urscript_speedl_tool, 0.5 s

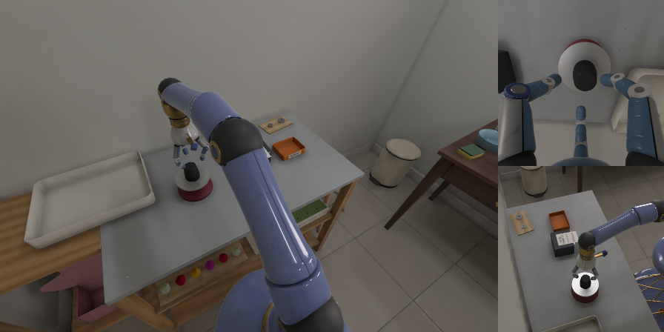R -212 532 570, 0 100 1, -100 0 -6, 67, tips 0 -42 146, 36 21 147, -36 21 147. Base. Camera 698, 0 71 70, 100 0 0

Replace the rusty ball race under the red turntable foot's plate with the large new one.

speedl(in_tool([0.009, 0.015, 0.126, -0.01, 0.00, -0.03]), a=5)
rq_move(134)
set_thumb([0.000, 0.000, 0.000])
set_index([0.000, 0.000, 0.000])
set_middle([0.000, 0.000, 0.000])
set_base([0.000, 0.000, 0.000])
